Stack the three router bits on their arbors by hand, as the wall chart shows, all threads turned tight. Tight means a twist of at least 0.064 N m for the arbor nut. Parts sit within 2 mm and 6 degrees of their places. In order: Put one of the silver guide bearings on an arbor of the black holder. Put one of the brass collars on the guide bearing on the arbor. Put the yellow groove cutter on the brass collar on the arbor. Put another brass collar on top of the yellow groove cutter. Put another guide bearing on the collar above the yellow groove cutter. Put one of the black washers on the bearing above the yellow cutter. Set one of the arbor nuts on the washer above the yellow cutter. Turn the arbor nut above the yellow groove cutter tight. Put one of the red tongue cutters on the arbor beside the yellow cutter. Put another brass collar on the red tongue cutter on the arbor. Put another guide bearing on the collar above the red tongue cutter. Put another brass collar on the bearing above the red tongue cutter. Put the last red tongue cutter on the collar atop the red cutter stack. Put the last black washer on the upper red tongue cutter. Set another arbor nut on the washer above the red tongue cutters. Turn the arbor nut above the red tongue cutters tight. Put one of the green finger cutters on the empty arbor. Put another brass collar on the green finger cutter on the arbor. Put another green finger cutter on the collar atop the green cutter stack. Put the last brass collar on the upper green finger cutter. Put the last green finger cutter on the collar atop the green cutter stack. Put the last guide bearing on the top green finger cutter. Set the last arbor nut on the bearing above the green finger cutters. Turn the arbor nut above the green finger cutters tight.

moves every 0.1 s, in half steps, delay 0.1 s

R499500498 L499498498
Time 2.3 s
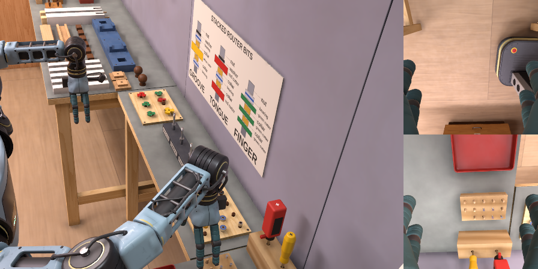C535 R515697430500600500468500595112t519434631i519566631m481566631r481434631e469655370 L413708580500600500532500405112t519566631i519434631m481434631r481566631e340661559

hold
hold
hold
hold
hold
R498498496
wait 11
R495500496t500501500i500499500m500499500r500501500
R491500487t500509500i500491500m500491500r500509500
R484502474499500503500t500512504i500481505m500481505r500519505
R474502455t500503500i500497500m500497500r500503500
R463504436499500507500t500502499i500499499m500499499r500501499
R449506414497500508500t500498497
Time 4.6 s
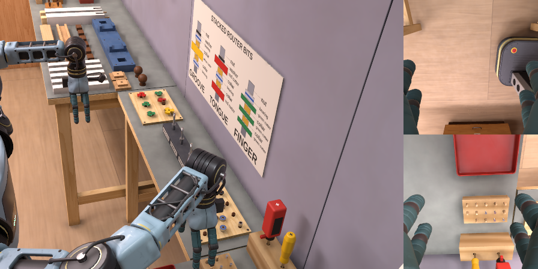C535 R513697425499600499468500595097t519442633i519555633m481555633r481445633e467656364 L413708580500600500532500405112t519566631i519434631m481434631r481566631e340661559

R440508396497500511500t500502499i500500498m500500498r500500498
R431510383495500512500t500506501i500491501m500491501r500509501
R426510374496500513500t500526502i500463500m500463500r500537500e439532403
R426510374496500513500t500508501i500488502m500488502r500512502
R429510379496500513500t500494498i500508498m500508498r500492498
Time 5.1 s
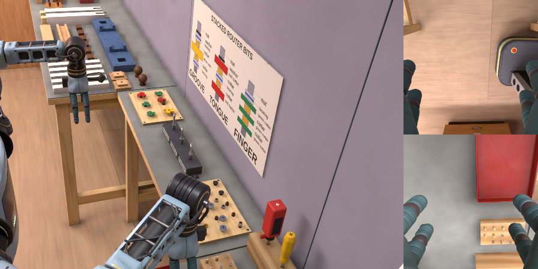C535 R499699403492600497468500595066t519457633i519539633m481539633r481461634e456663343 L413708580500600500532500405112t519566631i519434631m481434631r481566631e340661559

R436508393496500513500t500485498
R445508411495500512500
R458504432496500509500
R470502450496500506500e468514476 L497500499
R482500469e479504486
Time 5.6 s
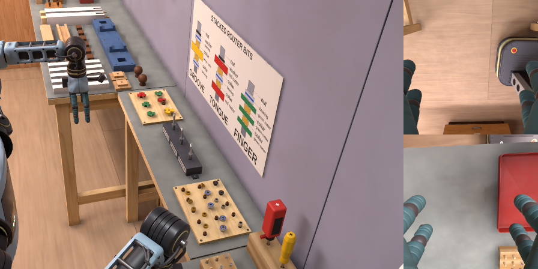C535 R487701383485599495468500595094t519444631i519554631m481554631r481446631e445671332 L413708580500600500532500405112t519566631i519434631m481434631r481566631e340661559

Ri500501500m500501500r500499500
hold
hold
hold
hold
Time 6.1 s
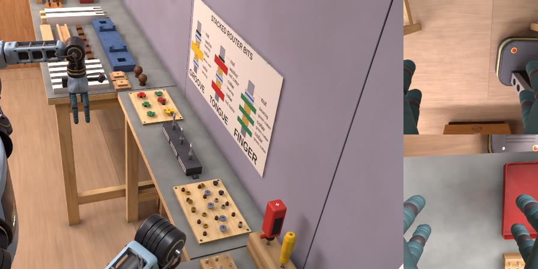C535 R486701380484598494468500595095t519444631i519556631m481556631r481445631e444670331 L413708580500600500532500405112t519566631i519434631m481434631r481566631e340661559

R497500499
hold
R496500497
hold
R497498499
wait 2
B500503500
B500512500
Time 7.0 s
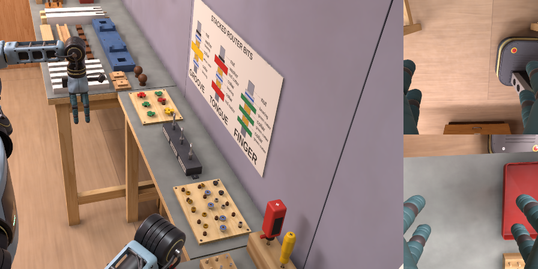C535 R486701380484598495468500595095t519444631i519556631m481556631r481444631e444671332 L413708580500600500532500405112t519566631i519434631m481434631r481566631e340661560

B500525500
B500538500
B500549500
B500557500
B500561500
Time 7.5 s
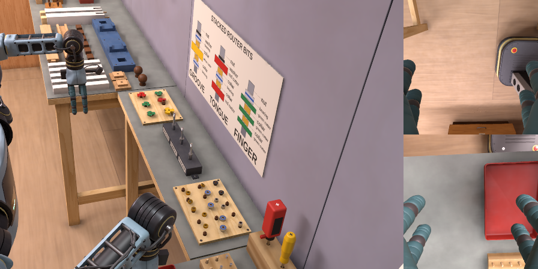C535 R479701400484598494468500595095t519444631i519556631m481556631r481444631e437670351 L406708600500600500532500405112t519566631i519434631m481434631r481566631e333661579

B500561500
B500558500
B500551500
B500543500
B500532500
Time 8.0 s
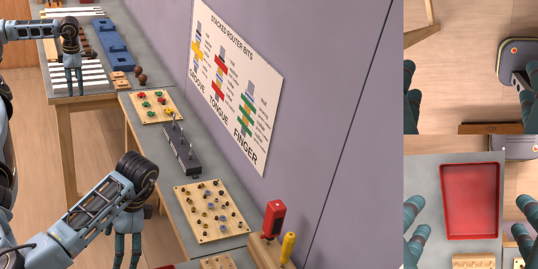C535 R469700428484598494468500595095t519444631i519556631m481556631r481444631e428671378 L397709628500600499532499405112t519566631i519434631m481434631r481566631e324661607

R500502491 B500519500
B501507500
B505506500
B513512500
B521522500
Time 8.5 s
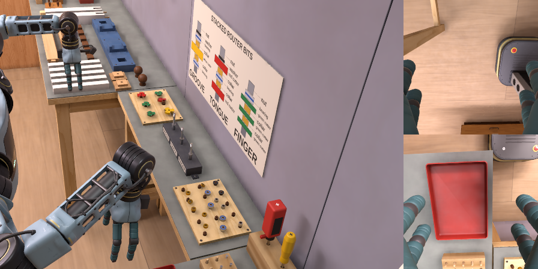C535 R469701433484599495468499595095t519444631i519556631m481556631r481444631e428671386 L397707632500600501532500405112t519566631i519434631m481434631r481566631e324661614

B528530500
B534537500
B539542500
B543546499
B546548499
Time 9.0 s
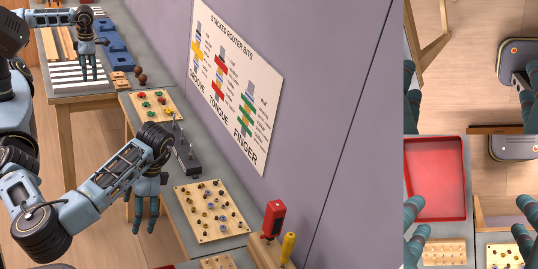C535 R480701459484599495468500595095t519444631i519556631m481556631r481444631e439671410 L408708659500600500532500405112t519566631i519434631m481434631r481566631e335661639

B547549499
B547550500
B545549500
B543546500
B539541500
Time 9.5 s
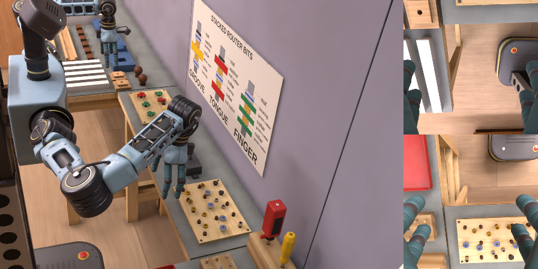C535 R497701494484598494468500595095t519444631i519556631m481556631r481444631e453671442 L425708694500600500532500405112t519566631i519434631m481434631r481566631e350661671

B534536500
B528529499
B521522499
B514514500
B506507500
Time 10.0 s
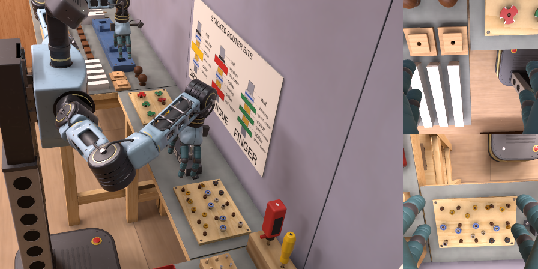C535 R504701509484598494468500595095t519444631i519556631m481556631r481444631e461671460 L432709709500600499532500405112t519566631i519434631m481434631r481566631e358660688

hold
hold
hold
hold
hold
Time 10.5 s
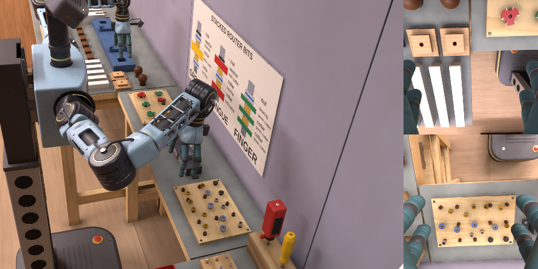C535 R504701509484598495469500595095t519444631i519556631m481556631r481444631e461671461 L432708709500600500532500405112t519566631i519434631m481434631r481566631e359661689

hold
hold
hold
L499500498
L503504496497496499500
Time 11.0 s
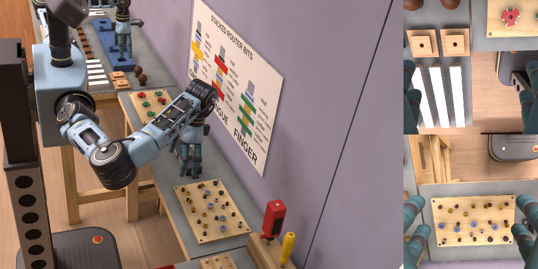C535 R504701509484599495469500595095t519444631i519556631m481556631r481444631e461671461 L432708709500600500532500405112t519566631i519434631m481434631r481566631e359661689

L510514493494488496500e505520509
L520524485488476495500e510534515
L532534475481466494500e516556523
L548542462477458494500e530562527
L566544448473452496500e546570533
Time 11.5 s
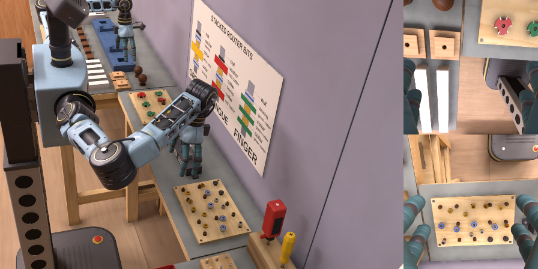C535 R504701509484598495469500595095t519444631i519556631m481556631r481444631e462671461 L437714705504599490548490413112t519566631i519434631m481434631r481566631e361668693

L585542434471448501500e564570537
L601534417473448505500
Re498500501 L610524403480448513500e607546528
Re498500501 L606512396489448519500e618524520
Re501500502 L594500393504448525500e624496513
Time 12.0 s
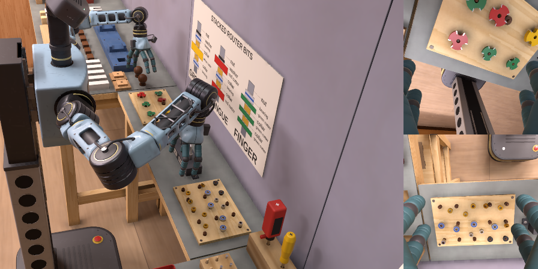C535 R504701509484599494469500595095t519444631i519556631m481556631r481444631e461671461 L458721688505597475578480440112t519566631i519434631m481434631r481566631e380681699

L576490403520446530500e620470501
L557484419533442530500e613444492
L540476443545438526500e603424481
L527470470555436519500e580406472
L518462495561434509500e565400464
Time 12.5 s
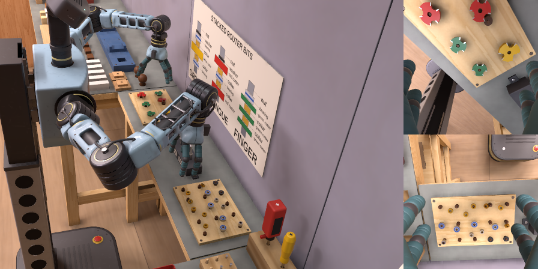C535 R504701509484598494469500595095t519444631i519556631m481556631r481444631e461671460 L471718672491600498597509478112t519566631i519434631m481434631r481566631e404669697

L507456514564436501500e547402460
L501452529561438496500e530406458
L496452536554444492500e519418459
L493454535546454490500e510432463
L492464529536466491500e506450472
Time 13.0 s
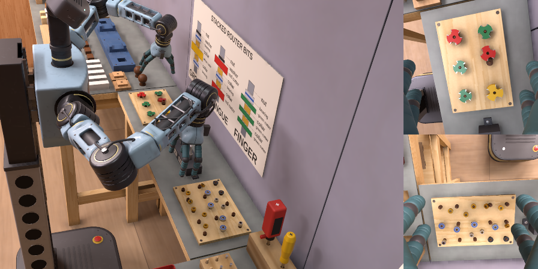C535 R504701509484598495469500595095t519444631i519556631m481556631r481444631e461671460 L472708678485593535597506525112t519566631i519434631m481434631r481566631e410650689

L494476519523478493500e503468480
L497488511
hold
hold
hold
hold
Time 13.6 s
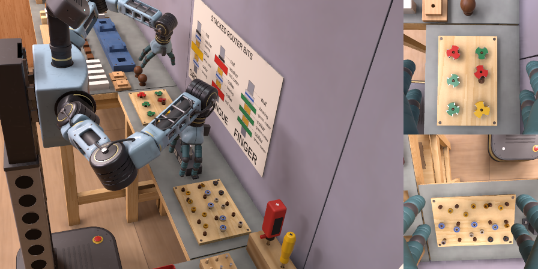C535 R504701509484598495469500595095t519444631i519556631m481556631r481444631e461671461 L472705681484589543594500535112t519566631i519434631m481434631r481566631e410646687

hold
L496498500
hold
L496498500
L496500500
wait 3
R499504503500498500500t500511500i500488499m500488499r500512499 L499502498t500488500i500512500m500512500r500488500
R503508505501496497500 L500506496497500499500
R505514511501494497500t500511497i500488496m500488496r500512496 L502510495495502498500t500489500i500511500m500511500r500489500
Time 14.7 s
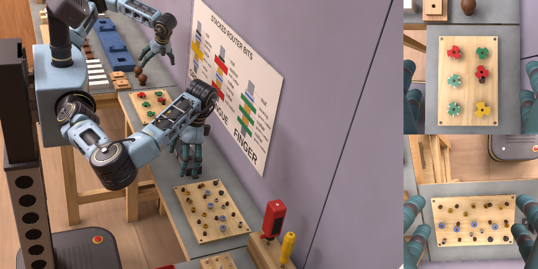C535 R504701509484598495468500595085t519450631i519551631m481551631r481449631e462671461 L471705680484589542594500535105t519560632i519439632m481439632r481561632e410646687

R509518513502492495500t500512487i500486486m500486486r500514486 L504512494492502497500t500489499i500510499m500510499r500490499
R511524517502490495500t500516482i500484483m500484483r500516483 L504516491492502497500t500489498i500511500m500511500r500489500
R513528520502488495500t500514484i500486484m500486484r500514484 L506518490491502496500t500489494i500511496m500511496r500489496
R517534525504484494500t500510489i500490489m500490489r500510489 L509522486489502497500t500485485i500512489m500512489r500488489
R519538528504482491500t500509494i500492493m500492493r500508493 L511526486488504495500t500484483i500515484m500515484r500485484
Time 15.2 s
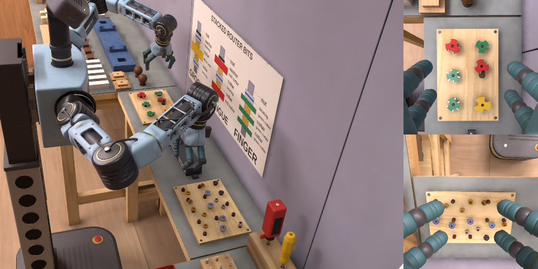C535 R507706512487599494462500592042t519471613i519529614m481529614r481471614e463671462 L473709678487592538594500534070t519542628i519456630m481456630r481544630e410648688

R523544531504480491500t500509497i500492496m500492496r500508496 L512530485486504494500t500487486i500515484m500515484r500485484
R525550535506478490500t500501500i500499500m500499500r500501500 L511534483484504495500t500492491i500512487m500512487r500488487
R528554537506476490500t500507496i500490494m500490494r500510494 L513536482481504494500t500497497i500505494m500505494r500495494e506532515
R529558539507474487500t500503500i500495500m500495500r500505500 L514538479481506494500t500499498i500503496m500503496r500497496e506534515
R530560541507474487500t500508496i500489494m500489494r500511494 L518540477480506492500i500500499m500500499r500500499
